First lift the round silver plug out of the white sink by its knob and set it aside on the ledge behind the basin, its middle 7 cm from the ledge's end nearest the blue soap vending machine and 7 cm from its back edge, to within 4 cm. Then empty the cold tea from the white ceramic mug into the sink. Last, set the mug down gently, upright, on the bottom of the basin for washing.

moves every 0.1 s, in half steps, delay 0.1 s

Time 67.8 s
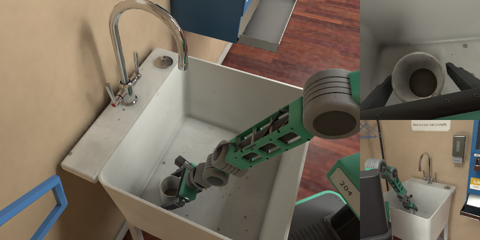C551 R487732359447583514526500597110e568594338

R512398496498500490500
R517396493498500490500
R517392493497500492500
R518394490498498494500
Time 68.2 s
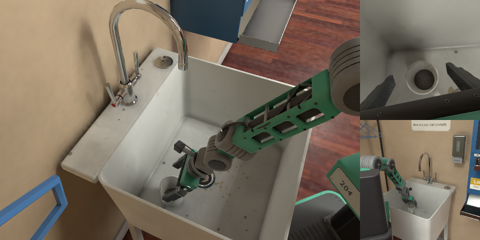C551 R490711358451586513526500597110e574575336

R519394489498498494500
R521394488
R521392488499500496500
R522396490498498494500
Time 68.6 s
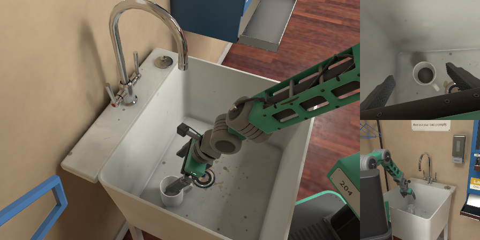C551 R495687356454588512525500597110e585559333

R520402491e562448484
R516418491
R511442492499500496500
R507466495
